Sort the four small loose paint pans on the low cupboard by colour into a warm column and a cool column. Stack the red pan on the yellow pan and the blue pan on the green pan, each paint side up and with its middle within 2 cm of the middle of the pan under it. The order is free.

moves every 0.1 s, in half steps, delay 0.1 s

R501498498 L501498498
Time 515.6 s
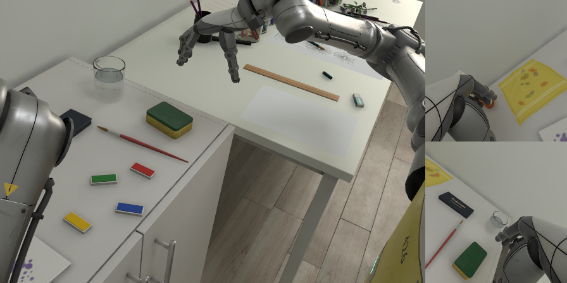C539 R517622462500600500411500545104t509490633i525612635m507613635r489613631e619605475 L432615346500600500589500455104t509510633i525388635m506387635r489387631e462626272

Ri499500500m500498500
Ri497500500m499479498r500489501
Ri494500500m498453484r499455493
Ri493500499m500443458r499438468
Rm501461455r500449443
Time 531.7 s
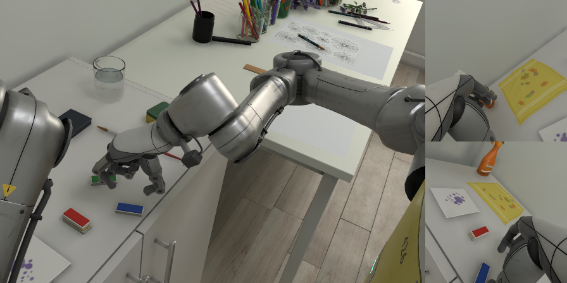C539 R486652396500600500401500511030t514518622i516583623m507547580r489544571e565621463 L432615346500600500589500455104t509510633i525388635m506387635r489387631e462626272

R501518498
R501532498
R502544499
R502546499
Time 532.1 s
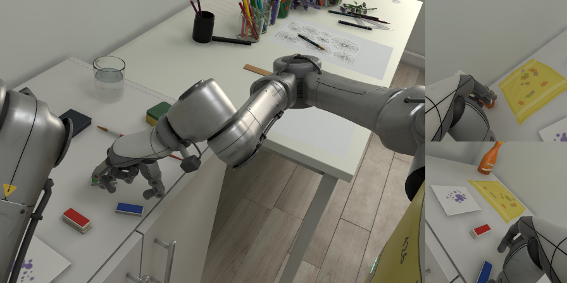C539 R486655396500600500401500511030t514518622i516583623m507547580r489544571e566624462 L432615346500600500589500455104t509510633i525388635m506387635r489387631e462626272

R502540501500500500500
R502528501
R501518498
R501508498
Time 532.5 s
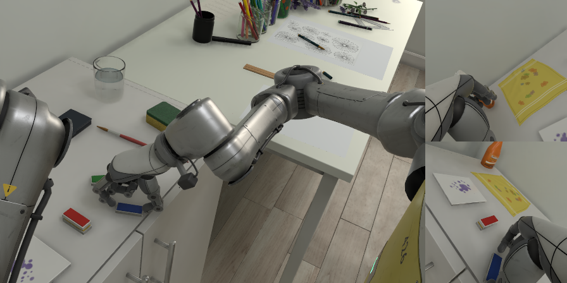C539 R486664396500600500401500510030t514518622i516583623m507547580r489544571e568630461 L432615346500600500589500455104t509510633i525388635m506387635r489387631e462626272

R502502499
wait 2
Rt500501500
Rt501504500i501496500
Rt501505500i501495500
Rt500500501i500500501
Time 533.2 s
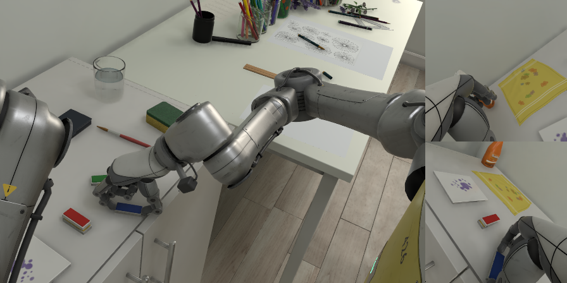C539 R486665396500600500401500511028t515520622i517581623m507547580r489544571e569630461 L432615346500600500589500455104t509510633i525388635m506387635r489387631e462626272

Rt500503500i500498500m500500499r500500499
Rt500505499i500496499m500500496r500500497
Rt500505499
R502494499t500505499i500495499m500500497r500500497
R502488499t500505499i501495499m500500497r500500497
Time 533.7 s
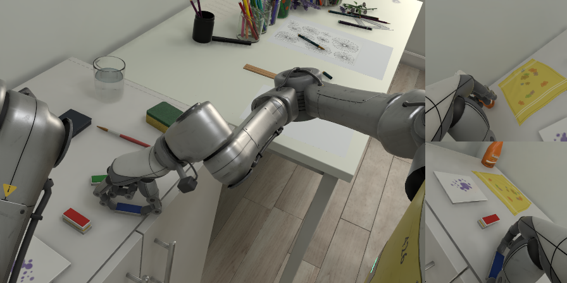C539 R486665396500600500401500511027t515520622i517581623m507547576r489544568e569630461 L432615346500600500589500455104t509510633i525388635m506387635r489387631e462626272

R500474500500496500500t500505499i501495499m500500497r500500497
R498462501500494500500t500505499m500500497r500500497
R490452514500488500500t500505499m500500497r500501497
R479448529500482500500t500505499i500495499
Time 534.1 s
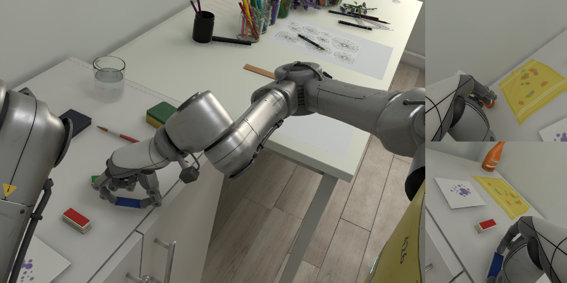C539 R486659396500600500400500507026t515522622i517580623m507547572r489544564e568627462 L432615346500600500589500455104t509510633i525388635m506387635r489387631e462626272

R463456545500478500500t500505500m500501498r500501498e509442526
R452470557500476500500
R451484558500476500500
R458492550500476500500
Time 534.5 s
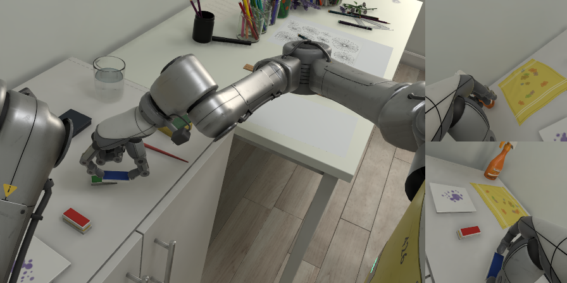C539 R477652406501600500400501491026t515522623i517579623m507548570r489545562e569616466 L432615346500600500589500455104t509510633i525388635m506387635r489387631e462626272

R470496539499480502500
R480498525499486502500
R492498512499492502500
R499498504
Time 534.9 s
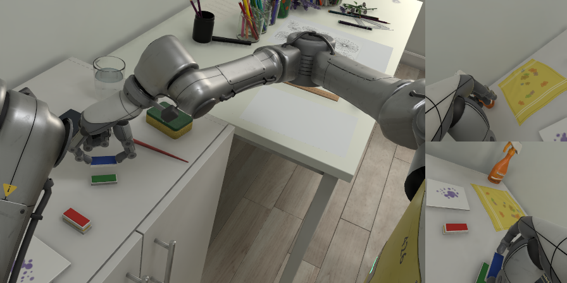C539 R471652414501600500402501478026t515522623i517579623m507548570r489545562e570612468 L432615346500600500589500455104t509510633i525388635m506387635r489387631e462626272

hold
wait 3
R501500498
R501500496
hold
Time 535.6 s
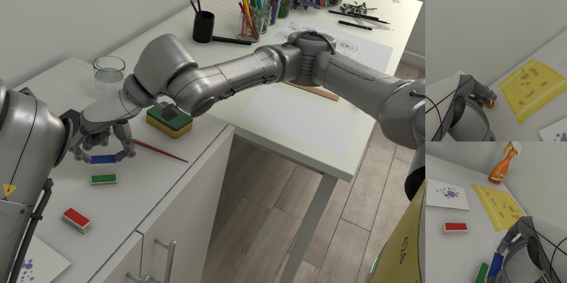C539 R471652414500600500403500478026t515522623i517579623m507548570r489545562e570612468 L432615346500600500589500455104t509510633i525388635m506387635r489387631e462626272

hold
R502506499
R502518499
R502530499
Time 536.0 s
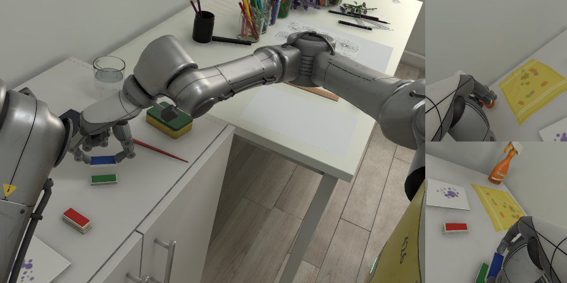C539 R471652414500600500403500478026t515522623i517579623m507548570r489545562e570612467 L432615346500600500589500455104t509510633i525388635m506387635r489387631e462626272

R502536499
R501536498
R501528498
R502520499
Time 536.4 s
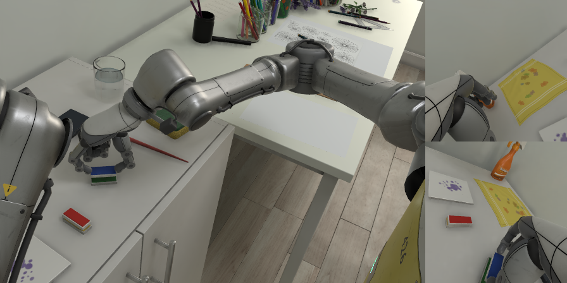C539 R471659413500600500403500478026t515522623i517579623m507548570r489545562e571617467 L432615346500600500589500455104t509510633i525388635m506387635r489387631e462626272

R502512499
hold
hold
hold
